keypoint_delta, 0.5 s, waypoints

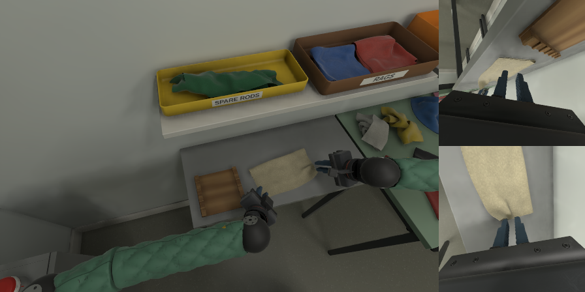R 355 698 337, -34 80 49, -27 -58 77, 14. L 130 696 237, 29 62 73, -68 -41 61, 19. Base. Camera 748, -2 85 52, 100 3 0

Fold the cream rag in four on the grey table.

R502455514510521443477521453 L425437483538516477542505458 B500500500
